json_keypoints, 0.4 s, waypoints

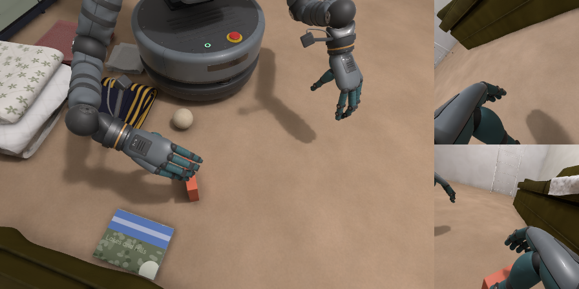R 437 -239 164, 9 54 -84, 84 41 35, 76, tips 15 -2 125, 21 90 126, 4 87 125, -12 88 122, -28 91 109. L 450 200 156, 0 0 -100, -100 0 0, 96, tips 15 12 123, 21 -106 124, 4 -106 125, -13 -107 122, -28 -104 102. Camera 682 -290 650, -43 24 -87, 45 89 3
{"right": {"points": [426.4, -304.0, 264.5, 396.7, -259.0, 147.1, 477.0, -219.5, 180.9], "thumb": [15.2, -1.9, 124.8], "index": [21.0, 90.0, 125.7], "middle": [4.5, 87.5, 125.4], "ring": [-12.5, 88.4, 121.7], "little": [-27.7, 90.9, 108.6]}, "left": {"points": [450.2, 199.9, 275.7, 392.0, 200.1, 155.8, 508.0, 200.1, 155.6], "thumb": [15.0, 12.0, 123.1], "index": [21.1, -105.7, 124.2], "middle": [4.0, -106.2, 125.3], "ring": [-12.5, -106.9, 121.5], "little": [-28.1, -104.4, 102.2]}}

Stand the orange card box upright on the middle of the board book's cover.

{"right": {"points": [416.3, -280.3, 268.4, 405.2, -257.8, 145.5, 457.2, -213.5, 170.5], "thumb": [15.2, 12.4, 125.0], "index": [20.9, 78.8, 125.8], "middle": [4.5, 78.9, 125.6], "ring": [-12.5, 79.4, 121.7], "little": [-27.6, 81.2, 109.7]}, "left": {"points": [450.2, 200.1, 275.5, 392.0, 200.2, 155.6, 508.0, 200.2, 155.4]}}
